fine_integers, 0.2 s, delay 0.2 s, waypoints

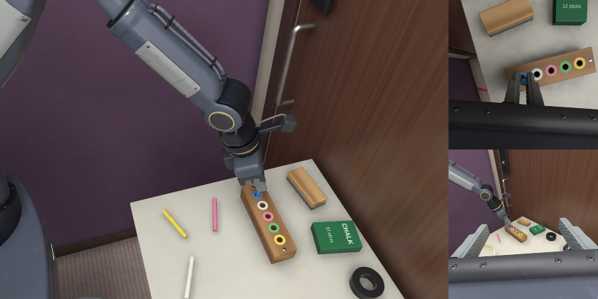R 382 -318 1144, 66 74 -15, 75 -67 1, 110. L 589 76 878, 36 -12 -93, -33 -94 0, 9. Camera 318 -329 1490, 28 62 -74, 94 -34 7
38242,-31824,114412,-18651,-8409,-16146,11000,58866,7583,87762,29817,-5035,5849,851

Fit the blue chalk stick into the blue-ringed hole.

38197,-31785,114450,-18648,-8421,-16157,11000,58800,7625,87453,29841,-5073,5871,2351
